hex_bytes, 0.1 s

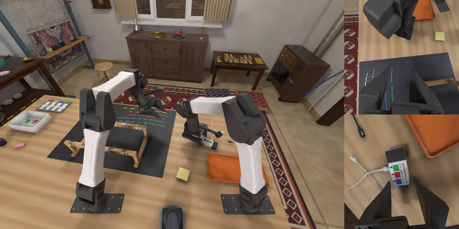R 172 629 431, 23 97 0, -47 12 -87, 58. L -54 497 504, 56 80 -21, -44 7 -90, 48. Camera 1508, 0 71 71, 100 0 0

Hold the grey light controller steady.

8008008008008008003A08008008008008008005B4
